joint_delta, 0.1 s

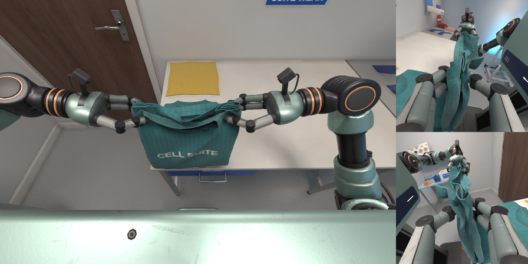R joints 13 36 138 108 -78 70, 343 -75 1125, -2 96 -27, 98 -4 -20, 5, tips 0 -10 143, 12 12 145, -12 12 146. L joints -3 86 136 152 -47 29, 342 128 1124, -1 -96 -28, -98 -5 20, 6, tips 0 11 143, 12 -13 146, -12 -12 146. Torso joints 662. Base. Head 0 58. Camera 121 0 1409, 53 0 -85, 0 -100 0

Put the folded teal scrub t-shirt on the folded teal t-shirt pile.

R493500498500499496496t500512494i500489496m500488495 L498483499479493517494t500486493i500513495m500512495 B500500500
